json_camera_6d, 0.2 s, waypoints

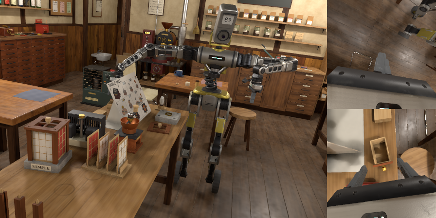R -346 -103 1959, -15 97 -19, -99 -14 5, 86. L 578 -51 1781, -11 94 33, 3 -33 94, 0. Base. Camera 663, 11 -94 -33
{"right": {"position": [-0.346, -0.103, 1.959], "rotation": [-0.026, -0.195, -0.980, -0.989, -0.141, 0.055], "gripper": 0.086}, "left": {"position": [0.578, -0.051, 1.781], "rotation": [-0.993, -0.117, -0.008, 0.031, -0.328, 0.944], "gripper": 0.000}, "base": [0.000, 0.000, 0.000]}

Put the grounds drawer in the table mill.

{"right": {"position": [-0.348, -0.084, 1.966], "rotation": [-0.025, -0.195, -0.981, -0.989, -0.140, 0.054], "gripper": 0.086}, "left": {"position": [0.578, -0.051, 1.781], "rotation": [-0.993, -0.119, -0.008, 0.031, -0.325, 0.945], "gripper": 0.000}, "base": [0.000, 0.000, 0.000]}
